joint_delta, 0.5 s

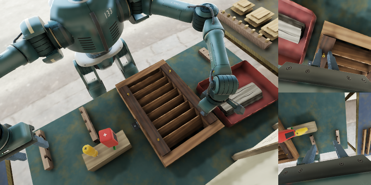R joints 111 62 -86 92 -79 112 -147, 446 -361 277, -1 0 -100, 0 -100 0, 56. L joints 91 32 -96 66 -87 86 -142, 584 232 88, 0 0 -100, 9 -100 0, 20. Torso joints 338. Base. Camera 695 -103 743, -46 19 -87, 51 86 -8

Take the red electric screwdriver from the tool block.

R494505517631464423642519 L539560512565509538500500 B500500500
